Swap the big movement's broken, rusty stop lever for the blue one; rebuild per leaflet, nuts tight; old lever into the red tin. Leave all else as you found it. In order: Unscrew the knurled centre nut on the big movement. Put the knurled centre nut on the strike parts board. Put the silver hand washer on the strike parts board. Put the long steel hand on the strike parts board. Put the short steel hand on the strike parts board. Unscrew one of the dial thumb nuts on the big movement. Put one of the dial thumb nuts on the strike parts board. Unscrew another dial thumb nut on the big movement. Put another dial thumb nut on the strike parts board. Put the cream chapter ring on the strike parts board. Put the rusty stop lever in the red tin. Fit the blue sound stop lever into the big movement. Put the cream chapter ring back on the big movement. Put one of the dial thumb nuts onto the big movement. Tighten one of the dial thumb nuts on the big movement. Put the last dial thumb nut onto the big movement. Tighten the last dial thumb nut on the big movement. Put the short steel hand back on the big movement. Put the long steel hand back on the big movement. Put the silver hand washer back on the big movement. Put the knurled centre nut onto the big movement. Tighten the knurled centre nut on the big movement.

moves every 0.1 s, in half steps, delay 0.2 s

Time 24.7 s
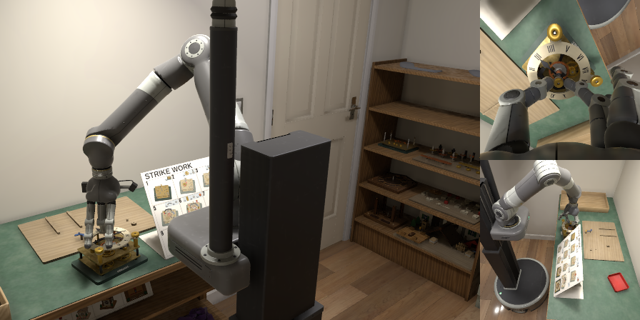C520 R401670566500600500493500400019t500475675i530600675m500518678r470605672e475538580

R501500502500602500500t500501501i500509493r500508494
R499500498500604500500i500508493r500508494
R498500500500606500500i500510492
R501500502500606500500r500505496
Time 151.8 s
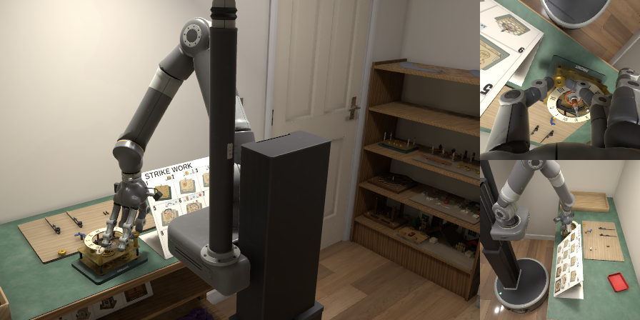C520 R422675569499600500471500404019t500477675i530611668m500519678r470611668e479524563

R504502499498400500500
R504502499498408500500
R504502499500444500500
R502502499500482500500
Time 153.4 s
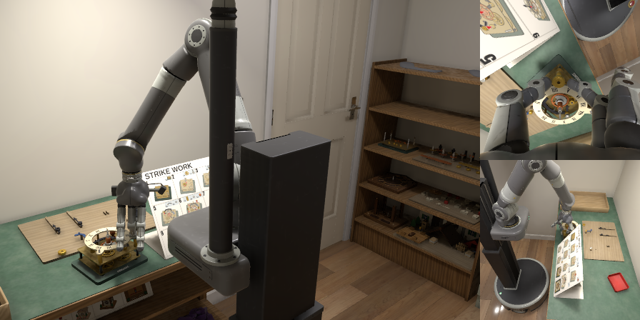C520 R423674569500600500497500400030t500471675i530607671m500524677r470607671e481525565

R500498500500594500500m500502501r500506495
R500500500500594500500t500499501i500505495r500505496
R500500502500596500500i500504496r500505496
R500500502500596500500i500504496r500505496
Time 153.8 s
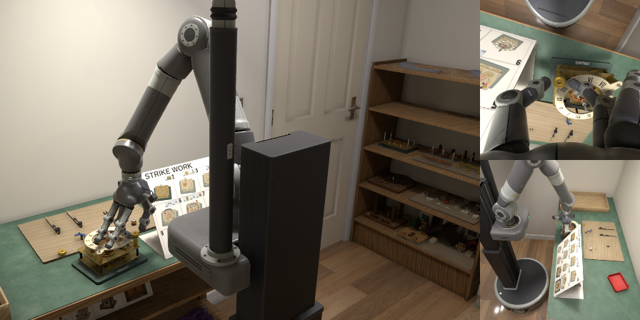C520 R422674569500600500430500428033t500471675i530621660m500527678r470616664e477523559

R500500500500594500500i500503497r500505495
R500500500500594502500i500503497r500504496
R500498502500594502500i500503497r500504496
R500498502500596500500i500506494r500503497
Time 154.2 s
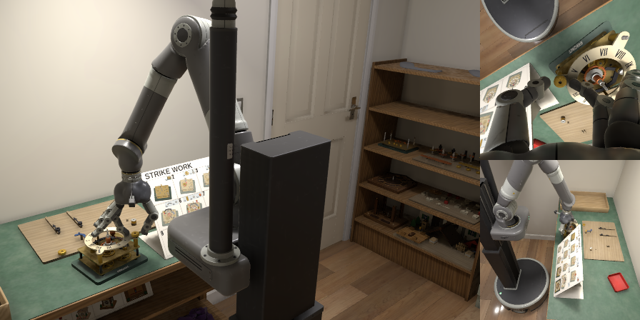C520 R422674570500600500400500494035t500470676i530619662m500528678r470621661e473522554

R500500500500596500500
R500502500500594500500
R502502500500594500500r500503497
R502502500500588500500i500506495r500503497
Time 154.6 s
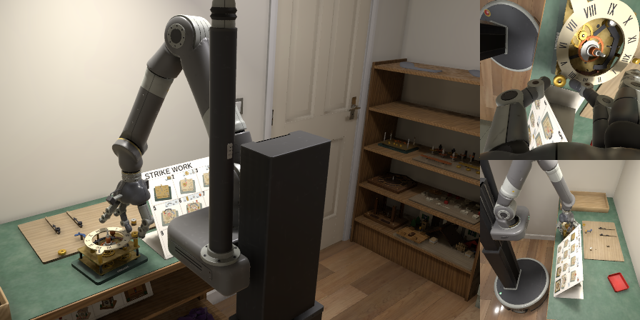C520 R422674570500600500423500564035t500470676i530619662m500528678r470619662e470521548

R500502500500554500500i500503497r500503497
Ri500505496r500503497e501500504
hold
Rr500505496
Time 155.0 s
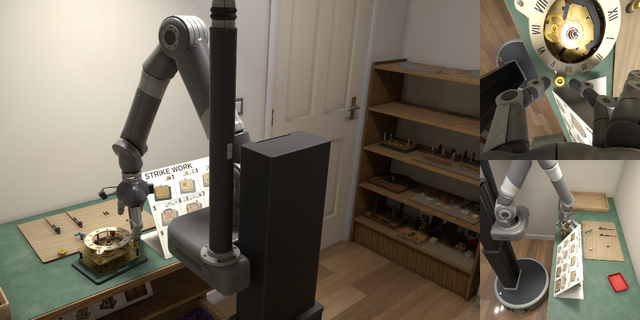C520 R422675570500600500465500594035t500470676i530622660m500528678r470617664e467521545

Rt500505500m500495500r500509492
Rt500506500m500494500
Rt500506500m500494500
Rt500506500m500494500
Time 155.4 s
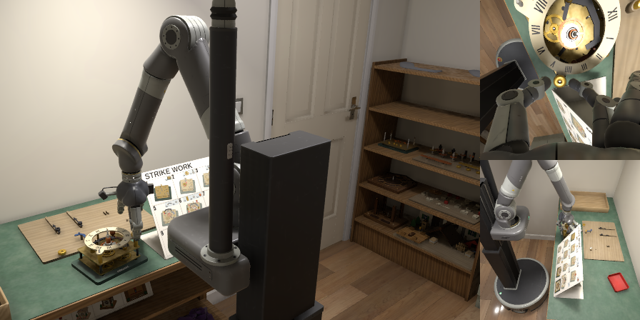C520 R422675570500600500464500593030t500472676i530624657m500526678r470619662e467521546

Rt500506500m500494500
Rt500502499m500497499
Rt500504498i500498502m500493497r500503497
Rt500507497i500493506m500488495r500498501
Rm500489496r500495504
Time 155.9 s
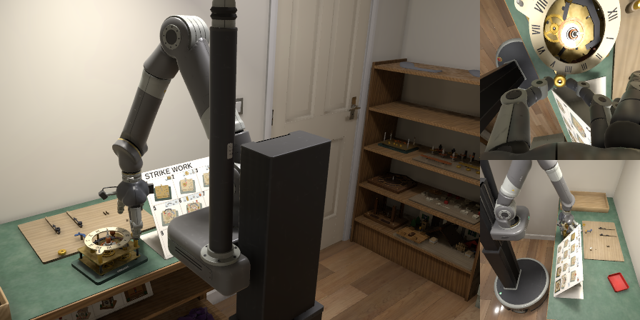C520 R422675570500600500464500593022t500476677i530624657m500521679r470620661e467521545

Rt500508497i500492506m500489496r500494504
Ri500492506r500496503
Rt500507498i500492506r500498501
Ri500492505
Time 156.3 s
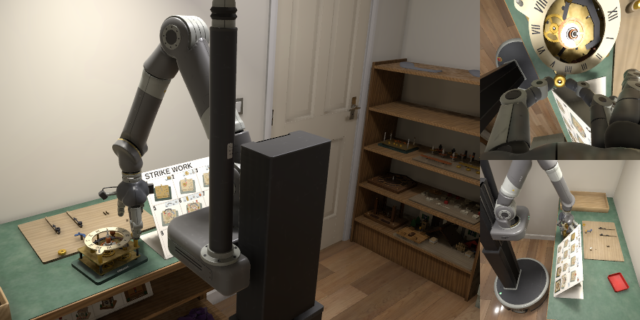C520 R422675570500600500464500593020t500477676i530616664m500520678r470610669e467521546

Ri500503498
Ri500505497r500502499
Rr500502499
Ri500502499
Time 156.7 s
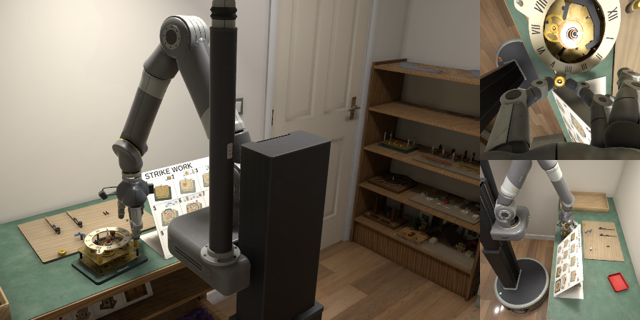C520 R422675570500600500464500593020t500477676i530612667m500520678r470604673e467521546

Ri500502499r500502499
Rr500502499
hold
hold
hold
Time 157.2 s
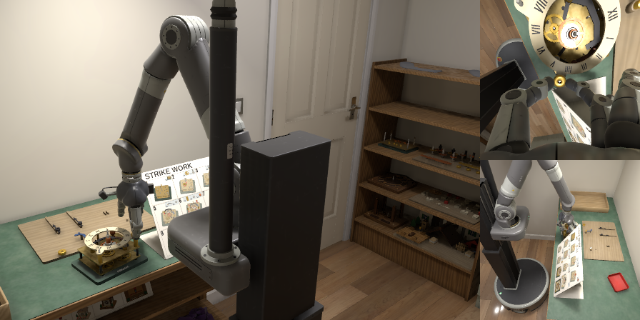C520 R422675570500600500464500593020t500477676i530615665m500520678r470607671e467521546

hold
R500500500500458500500
R500502500500414500500
R500502500500398500500
R500502500500398500500
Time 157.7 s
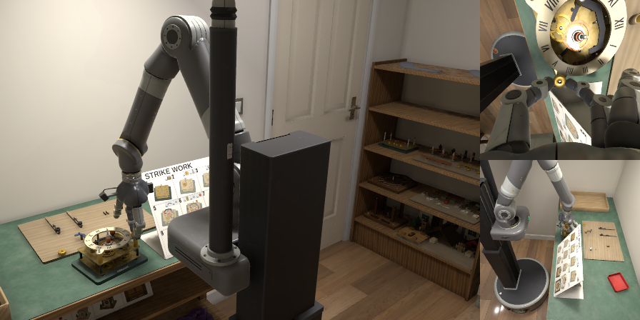C520 R422675570500600500444500583020t500477676i530615665m500520678r470608671e468521546

R500502498500400500500
R500502498500400500500
R500502498500400500500
R500502498500400500500
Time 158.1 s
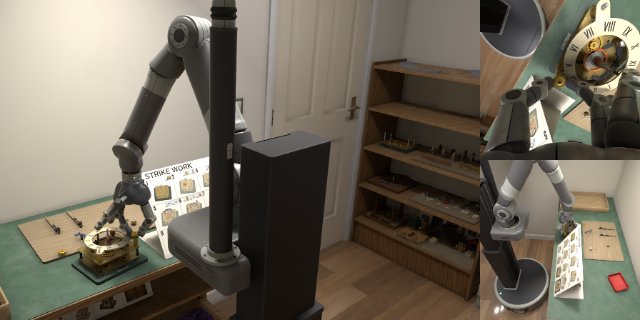C520 R422675570500600500402500519020t500477676i530615665m500520678r470608671e471521552

R501502496500400500500
R503502497500400498500
R502502499500400498500
R502504499500400500500
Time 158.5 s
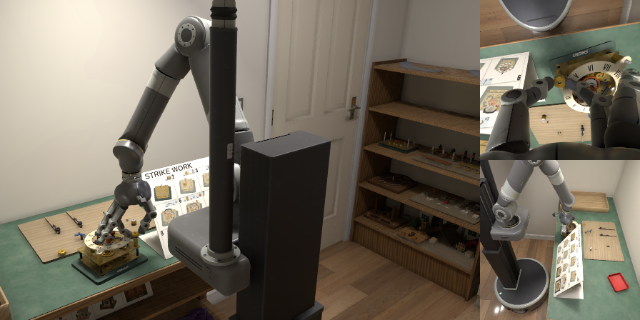C520 R422675570499600500417500444019t500477676i530615665m500520678r470608671e475523557

R502502499500400500500
R502502499500400500500
R502504499498400500500
R503502497500400498500
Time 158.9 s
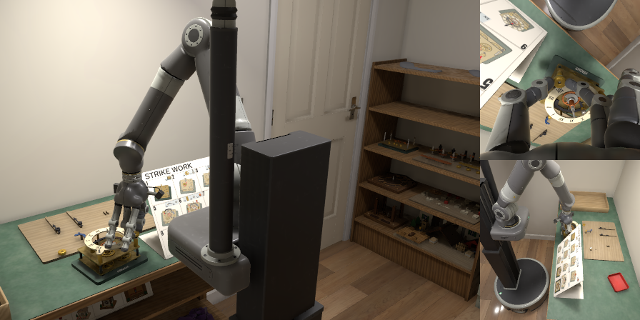C520 R422674570499600500480500402019t500477676i530615665m500520678r470608671e479524563

R503502497500400500500r500502499
R504504499500406500500
R504504499500442500500r500502499
Rr500502499
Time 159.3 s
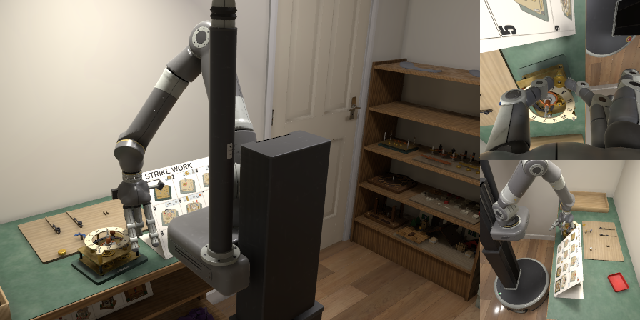C520 R422674570499600500554500416019t500477676i530615665m500519677r470609670e483527569

hold
R503504497499502498500t500506498r500502499
hold
hold
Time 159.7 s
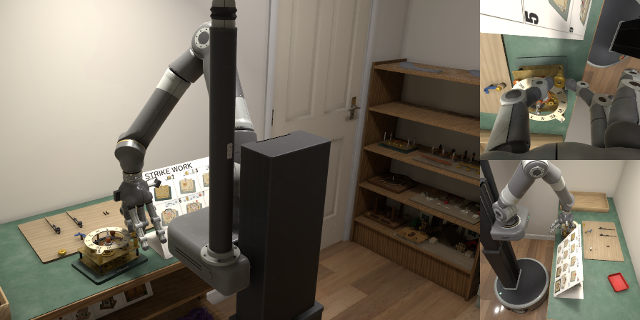C520 R422674570499600500568501427019t500477676i530615665m500519677r470609669e485528571

R502500499t500505499m500493498
R502500499500504500500t500502499i500501500m500498499r500499500
R502500499500520500500t500499500i500501500m500501500r500499501
R500498498500542500500t500498500m500503500
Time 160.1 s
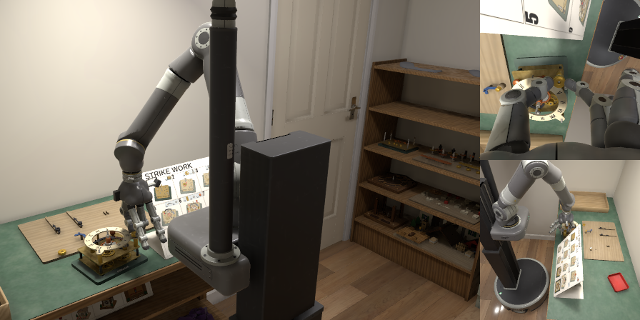C520 R423674570500600500568500426019t500476676i530615665m500519677r470611668e485528572

R500498498498568500500t500497500m500504500
R500500498498586500500t500496500i500499501m500505500
R500500500500594500500t500495499i500504497m500505500r500507495
R500498500500596500500t500497499i500507494m500504500r500508494
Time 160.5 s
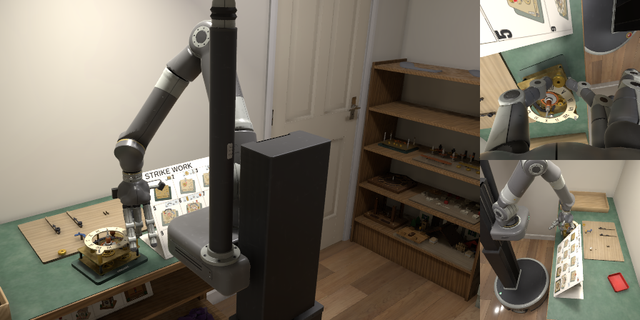C520 R423674569500600499534500406026t500473676i530616665m500522677r470610669e483527569

R498498500500596500500t500499500i500506495r500508494
R500500502500596500500i500505496m500502501r500507494
R498500501500594500500i500505496r500506495
R500500500498594500500
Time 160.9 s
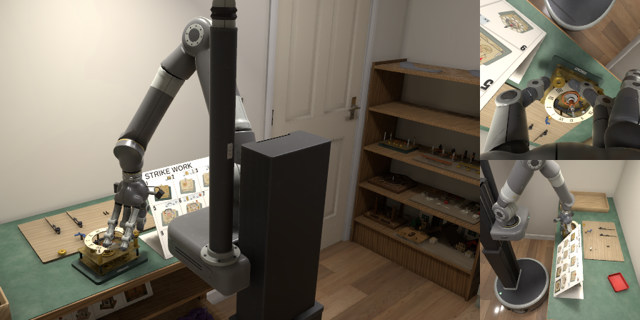C520 R422674569499600500461500408034t500470676i530620661m500527677r470618663e479524563

R500500500498594500500r500505496
R500500502500596500500r500503497
R500500502500596500500i500501499
R500498500500594500500r500503497e490496483
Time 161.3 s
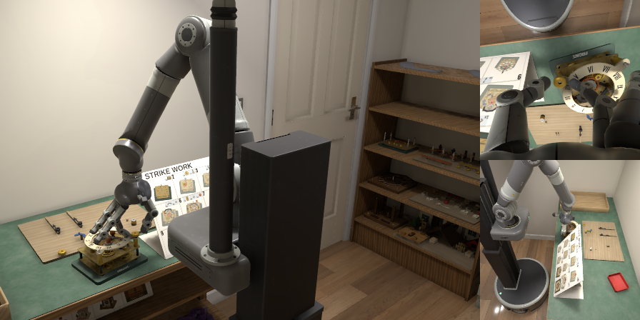C520 R422674569500600499409499458035t500470676i530624658m500528678r470623659e476522557

R500498500500594500500
R501500502500594500500
R500500500500594500500
R500500500500596500500
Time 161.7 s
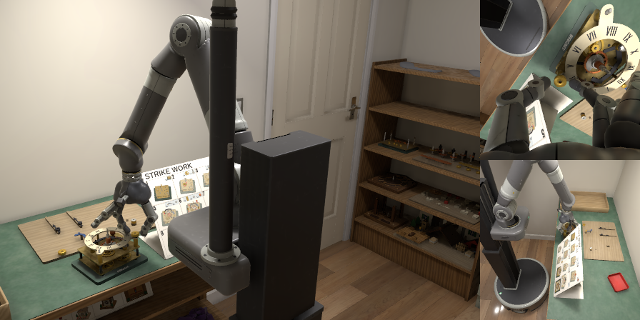C520 R422674570500600500405500531035t500470676i530625657m500528678r470622659e473521553

R502502500500596500500
R502504500500588500500
R500502500500552500500
R500500500500516500500
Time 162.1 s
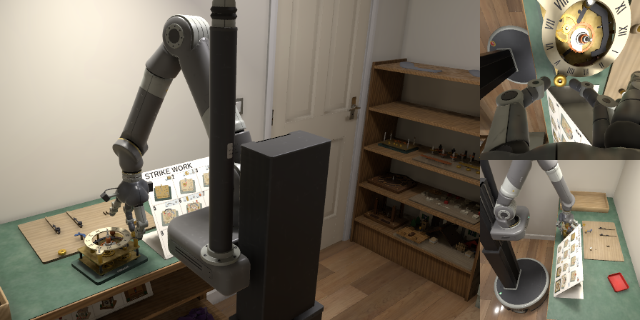C520 R423674570500600500451500587035t500470676i530625657m500528678r470622659e469521547

hold
hold
Rt500505500m500495500r500503498
Rt500506500m500494500
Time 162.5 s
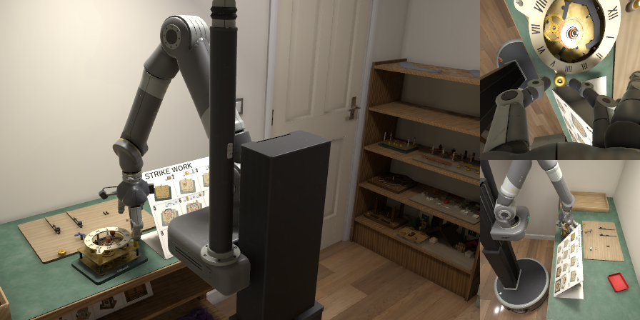C520 R423675570500600500465500593035t500470676i530625657m500528678r470622659e468521546

Rt500506500m500494500
Rt500506500m500494500
Rt500506500m500494500
Rt500501499m500498499
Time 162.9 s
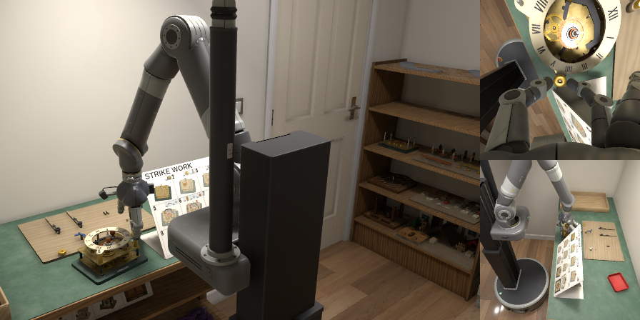C520 R423675570500600500464500593024t500475676i530625657m500522678r470624657e468521546

Rt500503498i500498502m500494497r500498502
Rt500506497i500493506m500489495r500493506
Rt500507498m500488496r500493506
R500500500i500492506r500492506
Ri500492506m500490497r500492506
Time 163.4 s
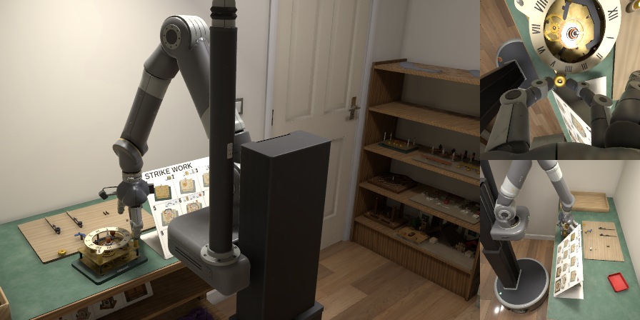C520 R423675570500600500464500593020t500477676i530623659m500521678r470622659e468521546

Ri500492506r500492506
Ri500492505r500492505
Ri500504497r500505497
Ri500505497r500505497
